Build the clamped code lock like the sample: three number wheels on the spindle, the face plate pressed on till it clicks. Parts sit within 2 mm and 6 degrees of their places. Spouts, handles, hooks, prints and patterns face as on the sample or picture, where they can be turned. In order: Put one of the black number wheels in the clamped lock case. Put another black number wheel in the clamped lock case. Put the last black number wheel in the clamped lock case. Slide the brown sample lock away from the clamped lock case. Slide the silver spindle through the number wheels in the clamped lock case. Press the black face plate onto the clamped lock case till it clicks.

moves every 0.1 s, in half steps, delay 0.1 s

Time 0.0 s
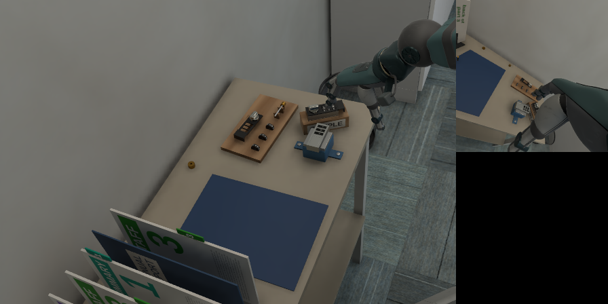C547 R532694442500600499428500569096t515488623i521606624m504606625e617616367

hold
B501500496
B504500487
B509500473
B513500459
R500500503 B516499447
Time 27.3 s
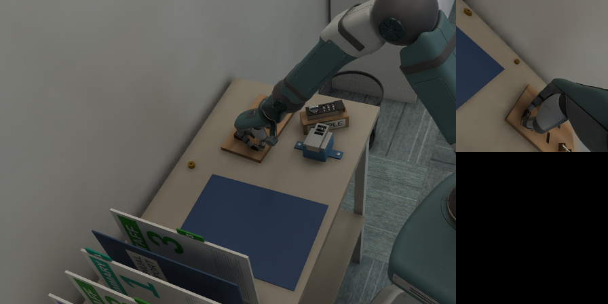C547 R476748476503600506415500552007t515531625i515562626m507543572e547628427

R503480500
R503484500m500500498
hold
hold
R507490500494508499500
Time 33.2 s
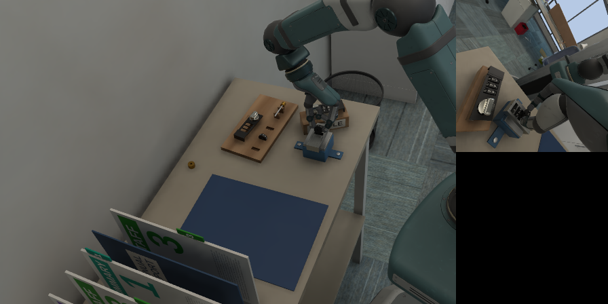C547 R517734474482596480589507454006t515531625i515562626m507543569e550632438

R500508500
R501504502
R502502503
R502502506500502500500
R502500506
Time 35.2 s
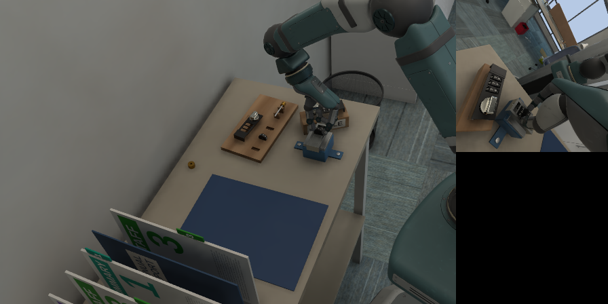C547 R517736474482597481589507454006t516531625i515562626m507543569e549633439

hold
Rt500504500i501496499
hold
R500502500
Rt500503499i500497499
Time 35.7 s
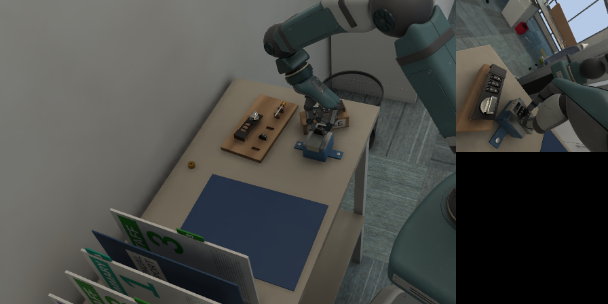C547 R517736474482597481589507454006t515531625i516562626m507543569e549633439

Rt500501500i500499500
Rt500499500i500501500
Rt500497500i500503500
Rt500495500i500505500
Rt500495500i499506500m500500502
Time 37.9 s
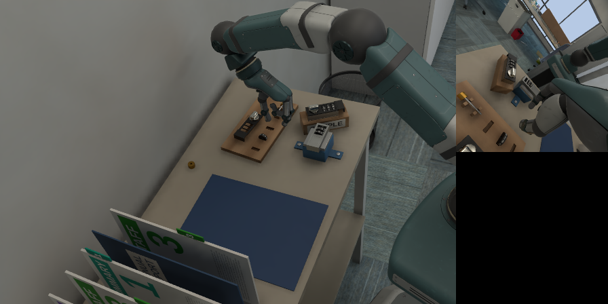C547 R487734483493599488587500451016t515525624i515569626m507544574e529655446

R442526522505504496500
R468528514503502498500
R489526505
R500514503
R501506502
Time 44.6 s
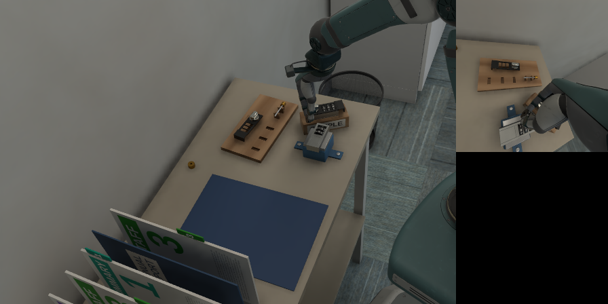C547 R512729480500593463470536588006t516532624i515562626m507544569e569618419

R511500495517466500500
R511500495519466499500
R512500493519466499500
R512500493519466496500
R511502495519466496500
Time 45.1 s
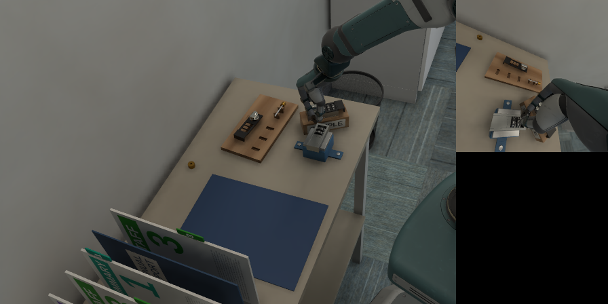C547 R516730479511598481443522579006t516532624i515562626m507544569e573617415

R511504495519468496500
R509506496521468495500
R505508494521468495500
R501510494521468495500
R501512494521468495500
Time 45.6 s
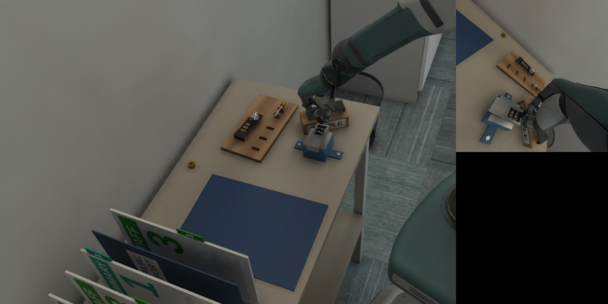C547 R518731479517598504422511562006t516532624i515562626m507544569e575616412

R499512496521470495500
R499508496518474494500
R500506497514482495500
R500504497506490498500
hold
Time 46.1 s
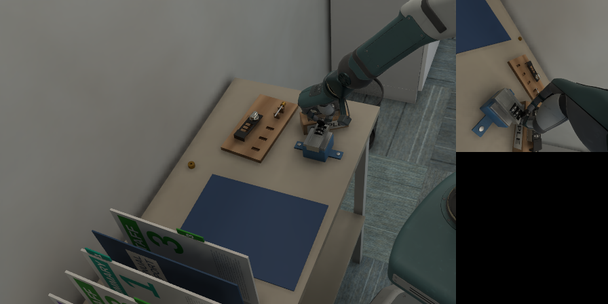C547 R518733479519596522411507546006t516532624i515562626m507544569e575616411

hold
R500500500500500500500
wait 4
R501502502
R503506500
R502506499
R499506498
R498504497
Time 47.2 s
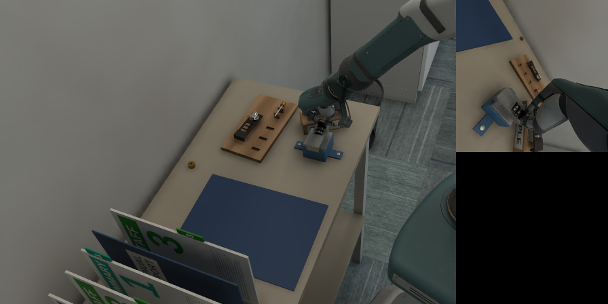C547 R519734479519596522411507546006t516532624i515562626m507544569e574616412

R498500494500498500500
R498500494
R498500494
R499502498
hold
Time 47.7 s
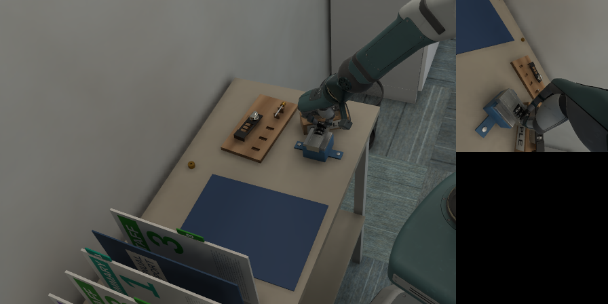C547 R518735477519596522411507545006t516532624i515562626m507544569e574616412

R501502502
R501502502
R501502504
R502502506500502500500
R502502506
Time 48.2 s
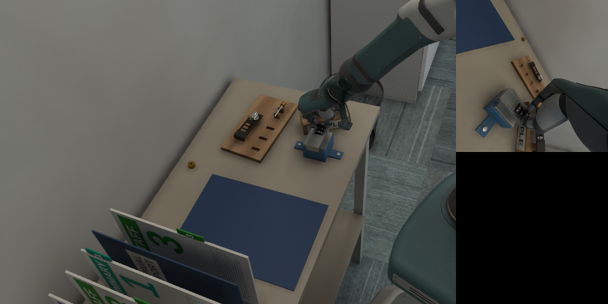C547 R518735478519596522411507545006t516532624i515562626m507544569e574616412

R502502503
hold
hold
hold
Rt499503500
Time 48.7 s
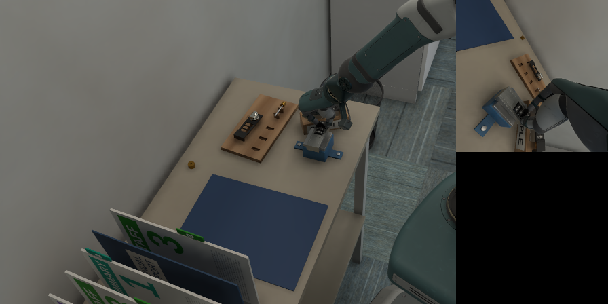C547 R519736479519596522411507546006t516532624i515562626m507544569e573616413

hold
hold
hold
hold
R500502500i500497499
Rt500501500i500499500
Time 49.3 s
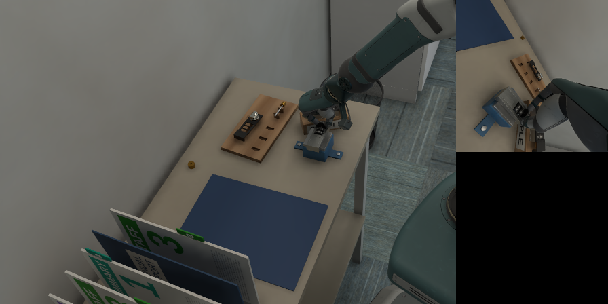C547 R519736479519596522411507546006t515531625i515562626m507544569e573616413

Rt500499500i500501500
Rt500497500i500503500
Rt500495500i500505500
Rt500494500i500506500m500500502
Rt501496500i500504500
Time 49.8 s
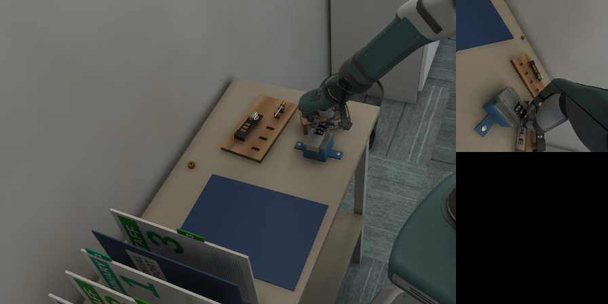C547 R519736479519596522411507546011t515529625i515564626m507544569e573616413

Rt501499499m500500502
Rm500500502
Rm499500502
Ri500499500
Rm500500502
hold
Rm500500501
hold
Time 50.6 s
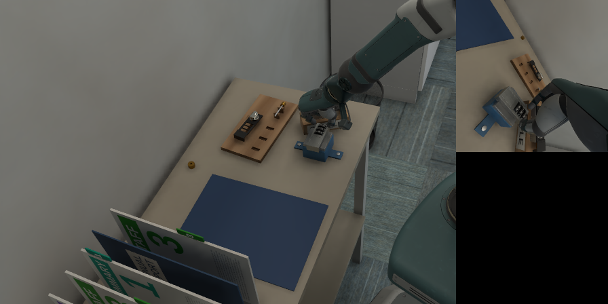C547 R519736479519596522411507546015t515526624i516568626m506544574e573616413

R500498500t500494500i500506500
R501488502498502501500
R501478504498506504500
R503478508496514508500
R505484514494522512500
R506488518492526513500
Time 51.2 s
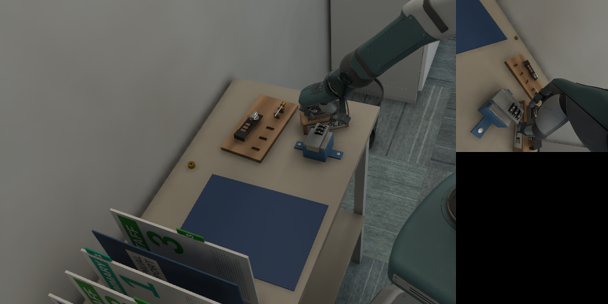C547 R519732480516597518416504554024t515520624i516574626m506544574e576616411

R507490520491530514500
R509492519490532517500
R509494519492530516500
R509496519492530516500
R510498520490532517500
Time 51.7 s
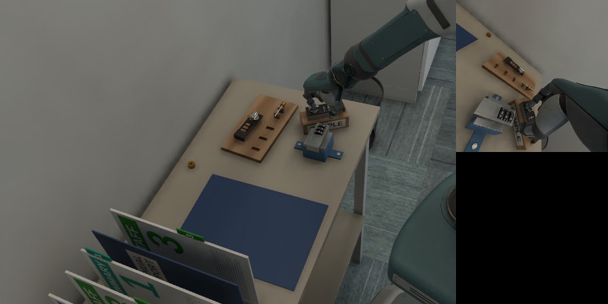C547 R520730484506600507432499573024t515520624i516574626m506544574e576616411

R510500520490532517500
R511502519492530516500
R510504517493530518500
R510504517491530519500
R510506520491530519500
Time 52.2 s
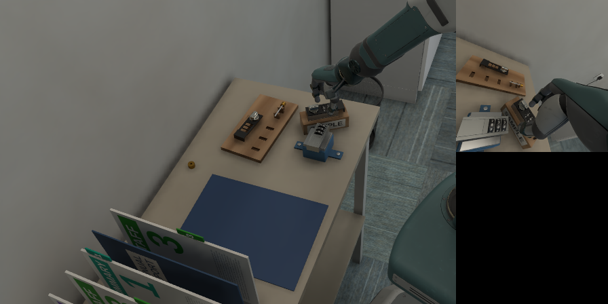C547 R522731488490600499456497590024t515520624i516574626m506544574e576616413

R510508520493530518500
R510510517493528518500
R511512515493526518500
R508514514493522515500
R507514512495518511500
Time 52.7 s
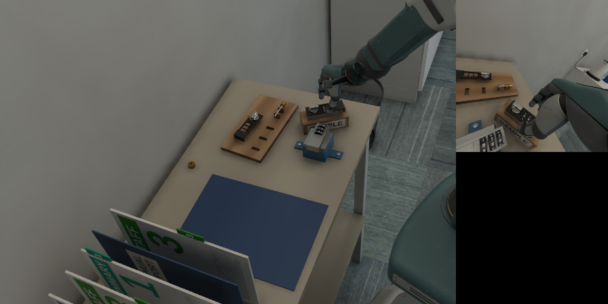C547 R523733493473596496482499598024t515520624i516574626m506544574e575617417

R506516508498512507500
R504518502
R501512502
R500504500500500500500
R500500500
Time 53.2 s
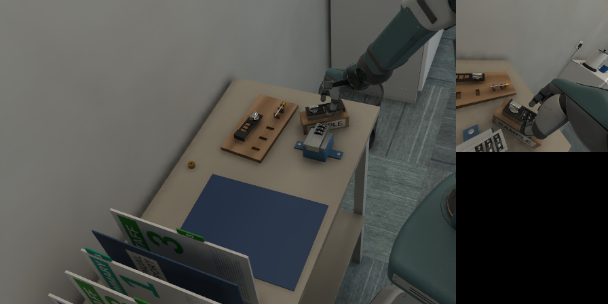C547 R524737494469595497489500599024t515520624i516574626m506544574e573618421

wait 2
R500506500t500501500i500499500
R500512500
R500516500
R500516500t500505500i500494500
R500510500
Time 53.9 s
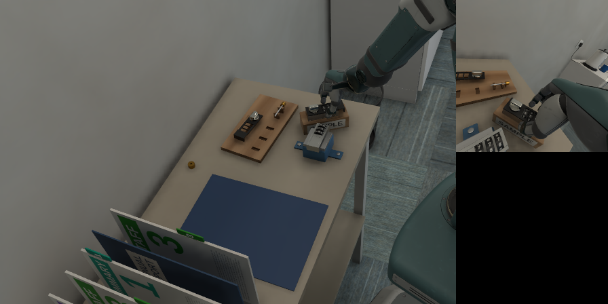C547 R524739494469595497489500599022t515521624i516573626m506544574e572619423

R500504503i500494499
R499502513t500499500i500494499
R498502524500500497500t500502499i500496499
R499500533t500507499i500494499m500500498
R500500534500500497500t501513498i501492498m500500497
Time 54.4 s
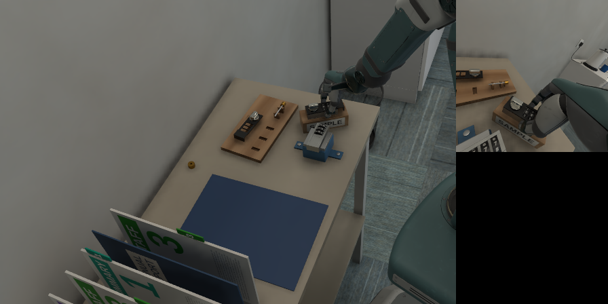C547 R523740498470595497489500599017t515523624i516566625m506544574e570620426

R499500533500500497500m500500497
R499500526i501490498m500500497
R501500514m500500497
Rt501508498i501492498
R501500502500500500500t500503499i500497499m500500501
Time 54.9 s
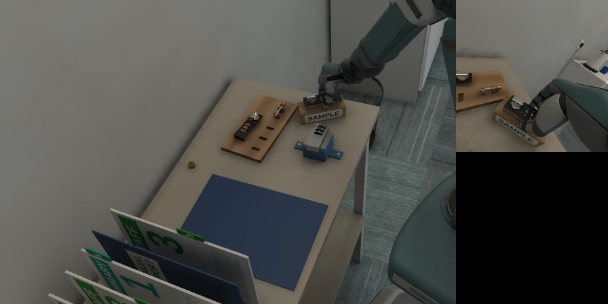C547 R523740504472596497489500599015t515525624i515566626m506544570e570621429

Rt500499500i500501500m500500502
Rt500497500i500504500
Rt500497500i500504500
hold
Rt500499500i500502500m500500501
Ri500502500m500500502
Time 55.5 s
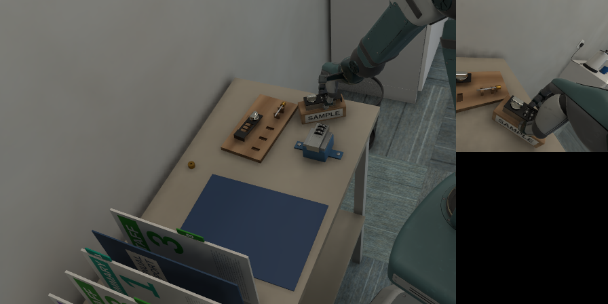C547 R523740504472596497489500599022t515521624i515572625m506544572e570621429

Rm500500502
Rm500500502
hold
Rm500500501
Rm500500501
R500498500
R500484500
R497468500500498500500
R491458501504490495500
R482454503507482490500t500505500i500495500
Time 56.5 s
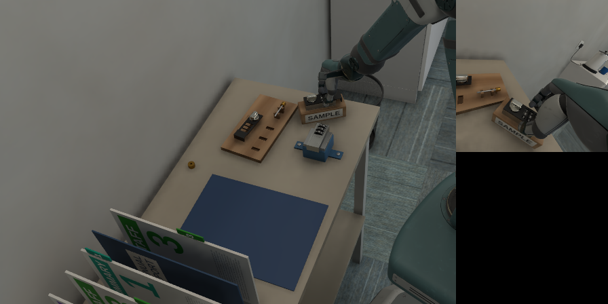C547 R523737504472596497489500599022t515521624i515573625m506544574e571620427

R474462504509474486500
R469472505510470483500i500495500
R466482505510470483500t500504500i500495500
R466490505511470485500t500499500i500499500
R466496505513468483500t500504499i500495499m500500499
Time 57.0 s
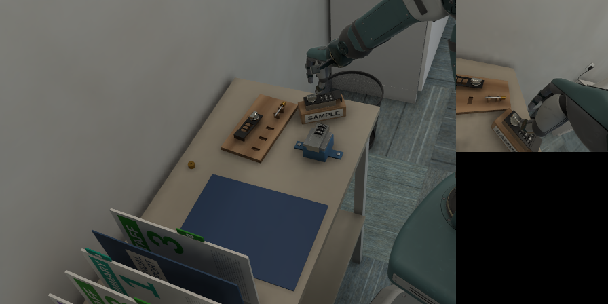C547 R516728505486599500463495593013t515526624i516566626m506544574e570619423

R465500503513468483500t500502500i500499500m500500501
R465504503513468483500t500503499i500496499m500500499
R465506503513468483500t500506499i500494498m500500498
R468510504513470483500t500499500i500501500m500500501
R467516502513470483500t500501500i500499500m500500501
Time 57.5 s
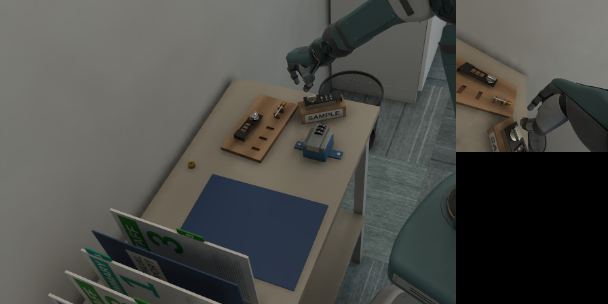C547 R508729507501599511437493577006t516531623i516561624m506544573e566621427

R467524502514470485500t500504499i500496499m500500498
R470532502512472486500t501508498i501492498
R472534503511476487500t499498501i499504501m500500501
R477534502509482491500t499495502m500500502
R485530503506490495500
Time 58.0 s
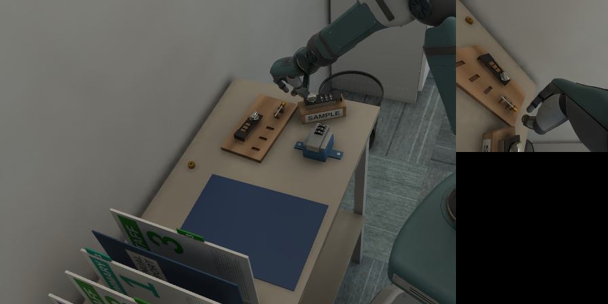C547 R501735509510597522420495559001t516535623i516558624m506543572e560625431

R491524501m500500501
R496514501500498500500
hold
hold
hold
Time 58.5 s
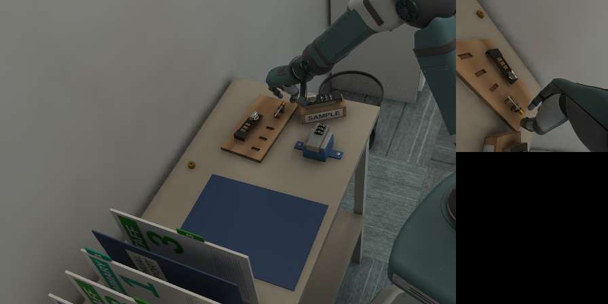C547 R499740509511596525417495555010t515529625i515565625m507544574e557627435

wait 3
R494510505498502501500
R488520507
R489526505498502501500
R494522505t500506500i500495500
R497516502
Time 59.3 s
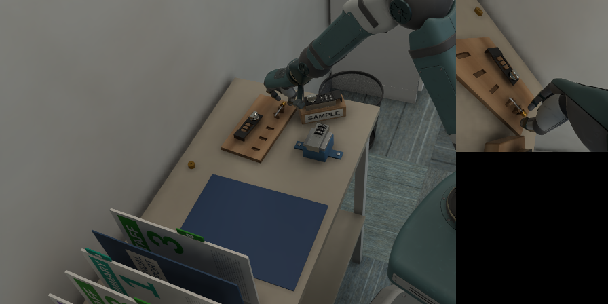C547 R497744510511597524417495556010t515529625i515565625m507544574e555629437

Rt500506500
Rt500506500i500495500
Rt500505500i500495500
Rt500502499i500499499
Rt501506498i501495498m500500499
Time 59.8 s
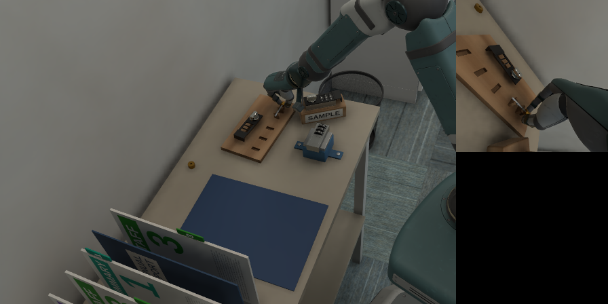C547 R497746510510597524417495556001t515536625i516559626m507544574e554630438

R500498500t502510496i502491496m500500497
R500484500t502512496i502488496
R502468499m500500497
R511448495m500500497
R526436488500498497500t501511496m500500497
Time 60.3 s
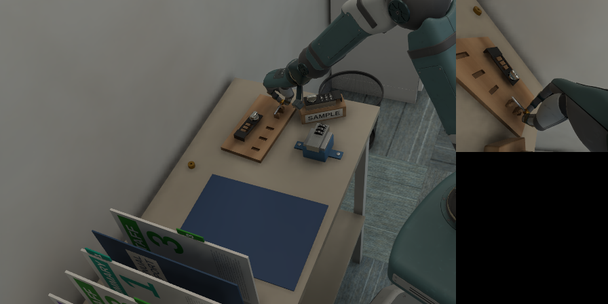C547 R497741510510597524417495556000t515537624i516558625m507544571e557627435

R551438475502496493500m500500497
R573450461505494489500
R587468456503494488500m500500497
R590486457502496486500
R582506460501496487500m500500497
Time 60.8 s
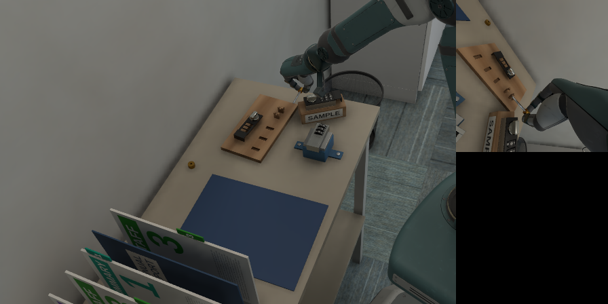C547 R512729503516595527415499553000t515537624i516558625m507544567e568619423

R568522465502496489500
R542534477m500500497
R518540487
R504536492499498498500
R501526494
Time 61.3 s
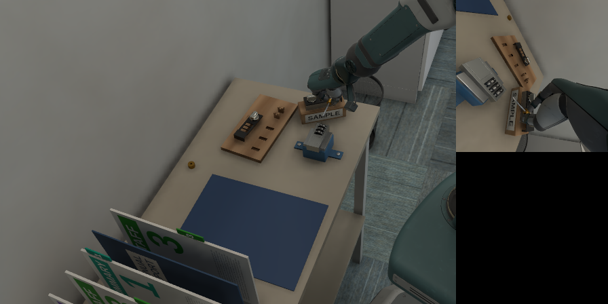C547 R526734495522593529414504551000t515537624i516558625m507544563e573617418

R499514496
hold
hold
hold
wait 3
R499502496502498499500
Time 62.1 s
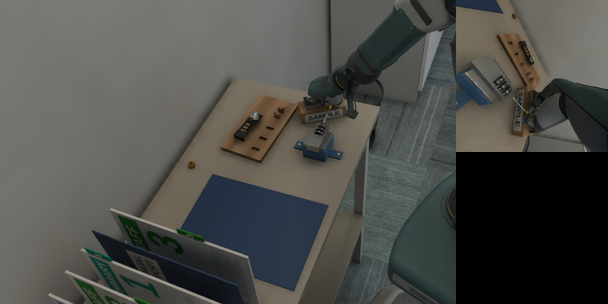C547 R526738494522593529414505550000t515537624i516558625m507544563e571618420

R499502491503498500500
R497502492501498502500
R497500492
R497502492
R498502494
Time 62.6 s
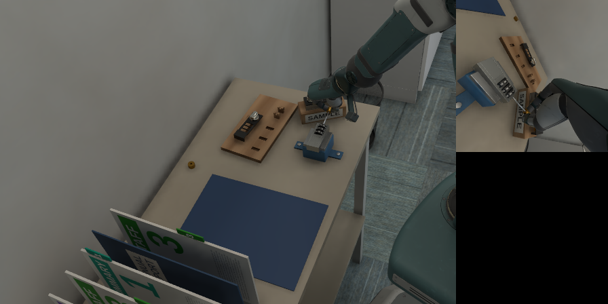C547 R525738492521593530413504549000t515537624i516558625m507544563e571618419

R498500497
hold
hold
hold
R498504497
R497508492500500503500
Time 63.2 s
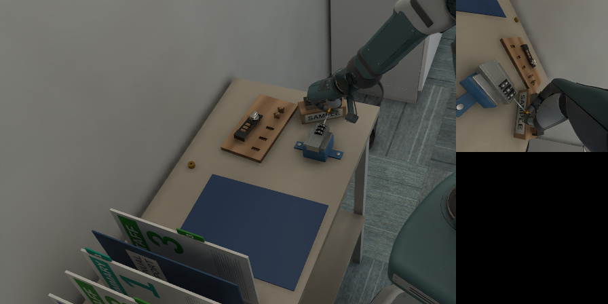C547 R525738491521593530413504549000t515537624i516558625m507544563e571618419

R495506486
R494502485500500503500
R491500484497500502500
R491500484497500502500
R493500483
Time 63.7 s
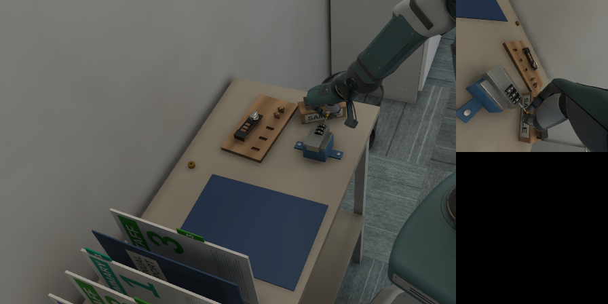C547 R523740488519594529413503549000t515537624i516558625m507544563e571618419

R493500483498500504500
R493500483
R491500484
R493498488498500501500
R496498491498500501500
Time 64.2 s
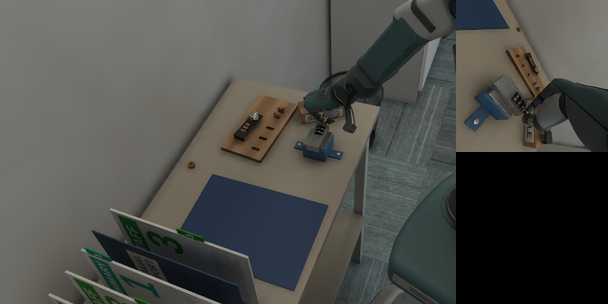C547 R521740483517595527413501549000t515537624i516558625m507544563e571617417

hold
hold
hold
Rt501506498i501494498
Rt500501500i500500501
Rt500498500i500502500
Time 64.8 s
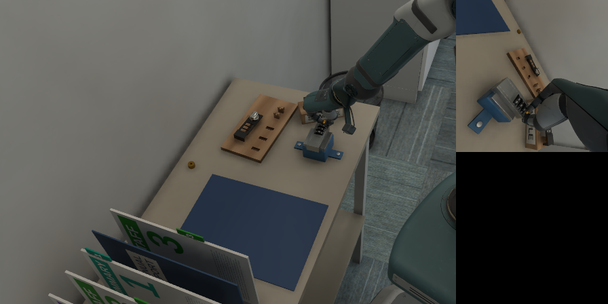C547 R521739483516595527413501549000t515536624i516558625m507544563e572617416

Rt500497500i500503500
hold
hold
Ri499500500
Rt500499500m500500502
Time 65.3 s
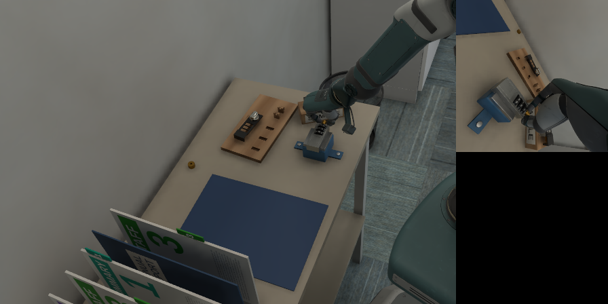C547 R521739483516595527413501549004t515533624i516562625m507544563e572617416

R499494498t500495500i499503500m500499507
R497480500m500499506
R483472507498500501500i500503500
R457472516495502504500m499500502
R432480525491504504500m499500502
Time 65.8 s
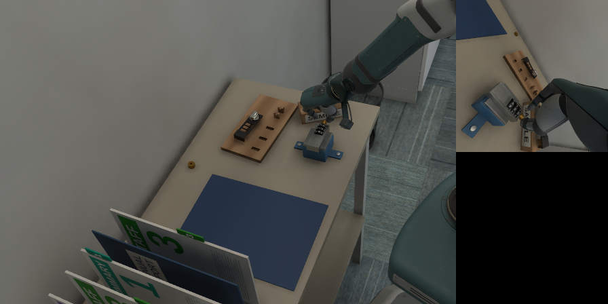C547 R518735483516595526413501549010t515529624i515565626m507543569e573617414

R416486531488506507500m500500502
R408492533488506507500m500500502
R405496532488506507500m500500502
R406498531489508505500m500500502
R412502529490508507500m500500502
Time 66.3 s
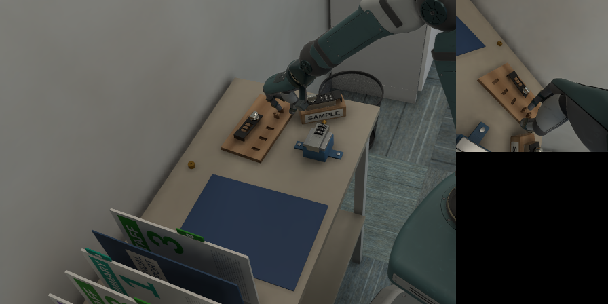C547 R495733492512598514415503553010t515529624i515565626m506543572e563621423

R424506525492508506500m500501502
R441512521494506505500
R459516515
R477518509
R488514504
